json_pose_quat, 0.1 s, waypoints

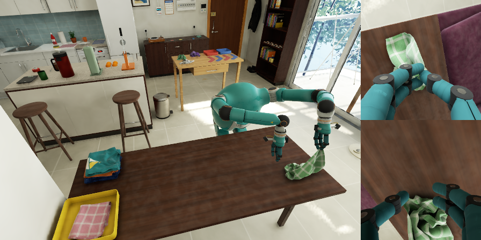R 602 -49 118, 20 -1 -98, -90 38 -19, 34, tips 0 -26 145, 12 25 147, -12 25 146. L 665 159 207, 31 0 -95, 91 -30 30, 0, tips 0 6 146, 12 -3 147, -12 -3 147. Base. Camera 1253 -731 959, -81 14 -58, 20 98 -5
{"right": {"position": [0.602, -0.049, 0.118], "rotation": [0.079, -0.551, 0.828, -0.061], "gripper": 0.034, "thumb": [0.000, -0.026, 0.145], "index": [0.012, 0.025, 0.147], "middle": [-0.012, 0.025, 0.146]}, "left": {"position": [0.665, 0.159, 0.207], "rotation": [0.093, 0.795, 0.585, 0.129], "gripper": 0.000, "thumb": [0.000, 0.006, 0.146], "index": [0.012, -0.003, 0.147], "middle": [-0.012, -0.003, 0.147]}, "base": [0.000, 0.000, 0.000]}

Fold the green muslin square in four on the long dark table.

{"right": {"position": [0.603, -0.055, 0.120], "rotation": [0.082, -0.568, 0.816, -0.065], "thumb": [0.000, -0.027, 0.145], "index": [0.012, 0.025, 0.146]}, "left": {"position": [0.663, 0.157, 0.221], "rotation": [0.102, 0.783, 0.599, 0.136], "thumb": [0.000, -0.009, 0.138], "index": [0.012, 0.009, 0.141], "middle": [-0.012, 0.009, 0.142]}, "base": [0.000, -0.001, 0.000]}
